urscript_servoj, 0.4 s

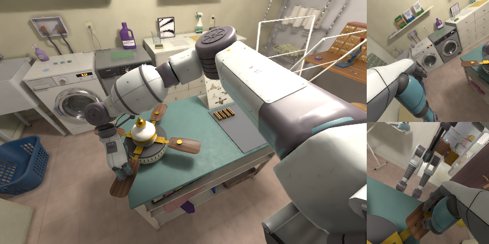R joints 108 16 -115 96 -52 72 74, 497 70 121, 1 -1 -100, -99 14 -1, 13, tips 21 41 152, 34 75 154, 8 73 154. L joints 15 84 45 125 90 -98 31, 454 477 558, 0 0 -100, -100 0 0, 119, tips 21 14 152, 30 -130 154, 6 -130 154. Torso joints 527. Base. Head -25 46. Camera 152 -34 683, 63 -29 -72, -42 -91 0
servoj([1.8927, 0.2839, -2.0017, 1.6834, -0.9002, 1.2594, 1.2877]) # right
rq_move(226) # right
set_thumb([0.021, 0.041, 0.152]) # right
set_index([0.034, 0.075, 0.154]) # right
set_middle([0.008, 0.073, 0.154]) # right
servoj([0.2602, 1.4598, 0.7849, 2.1785, 1.5659, -1.7145, 0.5335]) # left
rq_move(0) # left
set_thumb([0.021, 0.014, 0.152]) # left
set_index([0.030, -0.130, 0.154]) # left
set_middle([0.006, -0.130, 0.154]) # left
set_torso([0.527])
set_base([0.000, 0.000, 0.0000])
set_head([-0.4373, 0.8043])

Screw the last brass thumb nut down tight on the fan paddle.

servoj([1.9609, 0.4518, -2.0979, 1.8756, -0.9283, 0.7116, 1.9219]) # right
rq_move(255) # right
set_thumb([0.024, 0.062, 0.145]) # right
set_index([0.032, 0.064, 0.151]) # right
set_middle([0.008, 0.064, 0.149]) # right
servoj([0.2598, 1.4599, 0.7847, 2.1775, 1.5650, -1.7153, 0.5319]) # left
set_base([0.000, 0.000, -0.0003])
set_head([-0.4361, 0.8040])
